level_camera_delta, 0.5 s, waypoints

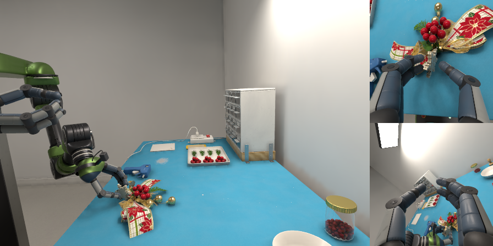R -262 12 399, 88 -11 47, 42 63 -65, 20, tips 0 -19 146, 12 18 146, -12 18 147. L -238 318 628, 66 73 14, -18 34 -92, 29, tips 0 24 145, 12 -22 146, -12 -23 146. Camera 364, -1 17 99, 100 6 0

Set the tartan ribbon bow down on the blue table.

R500500500500500500501t500500500i500499500m500500500 L454421526500500500499t500500500i500500500m500500500
